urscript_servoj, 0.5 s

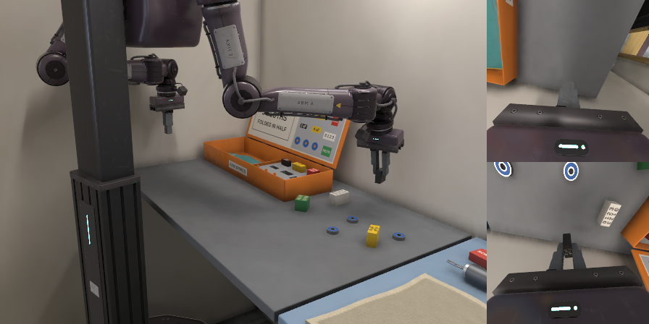R joints 9 3 50 83 -45 -79 -9, 451 -474 920, 26 1 -96, -7 100 -1, 15. L joints -38 13 -14 130 37 -91 67, 255 222 952, 0 0 -100, -100 9 0, 0. Torso joints 913. Base. Camera -625 -993 1278, 69 67 -29, 70 -72 1
servoj([0.1563, 0.0590, 0.8712, 1.4498, -0.7885, -1.3742, -0.1576]) # right
rq_move(220) # right
servoj([-0.6547, 0.2205, -0.2524, 2.2729, 0.6542, -1.5847, 1.1640]) # left
rq_move(255) # left
set_torso([0.913])
set_base([0.000, 0.000, 0.0000])

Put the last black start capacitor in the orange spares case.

servoj([0.1290, -0.0845, 0.8050, 1.5683, -0.9674, -1.4462, -0.2649]) # right
rq_move(228) # right
servoj([-0.6546, 0.2222, -0.2543, 2.2733, 0.6543, -1.5845, 1.1663]) # left
rq_move(247) # left
set_base([0.000, 0.000, 0.0001])
